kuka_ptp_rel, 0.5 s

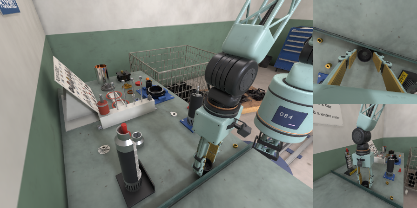R joints 18 44 106 0 30 81, 751 -238 36, 0 0 -100, 99 -17 0, 68. Torso joints 144. Base. Camera 1116 -163 508, -64 -53 -55, -63 78 -1

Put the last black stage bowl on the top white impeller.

PTP_REL {A1 0.00, A2 -0.83, A3 -0.07, A4 0.00, A5 0.88, A6 0.01}
GRIP(51.7)
